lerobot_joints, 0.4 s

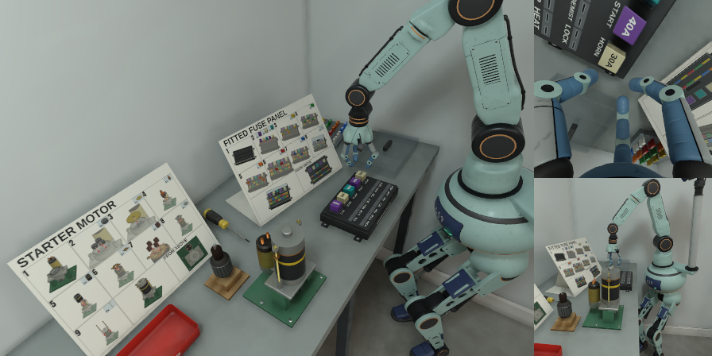R joints 32 7 128 8 37 7, 281 -191 94, -1 -1 -100, 71 -71 0, 36, tips 0 -43 146, 15 9 147, -15 8 146. Torso joints 207. Base. Camera 651 717 774, -5 -80 -60, -99 14 -10
{"j1.pos": 32.1, "j2.pos": 6.9, "j3.pos": 128.1, "j4.pos": 7.6, "j5.pos": 36.8, "j6.pos": 7.1, "grip.pos": 26, "thumb_x.pos": 0.0, "thumb_y.pos": -43.2, "thumb_z.pos": 146.4, "index_x.pos": 15.4, "index_y.pos": 8.6, "index_z.pos": 147.1, "middle_x.pos": -15.3, "middle_y.pos": 8.5, "middle_z.pos": 146.4, "t1.pos": 207.5, "forward.pos": 0.0, "left.pos": 0.0, "turn_left.pos": 0.0}

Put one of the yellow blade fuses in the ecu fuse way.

{"j1.pos": 46.8, "j2.pos": 12.3, "j3.pos": 117.6, "j4.pos": 9.9, "j5.pos": 43.6, "j6.pos": -10.5, "grip.pos": 25, "thumb_x.pos": 0.0, "thumb_y.pos": -43.7, "thumb_z.pos": 146.6, "index_x.pos": 15.4, "index_y.pos": 8.4, "index_z.pos": 146.5, "middle_x.pos": -15.9, "middle_y.pos": 8.5, "middle_z.pos": 146.9, "t1.pos": 207.5, "forward.pos": 0.0, "left.pos": -0.2, "turn_left.pos": 0.0}
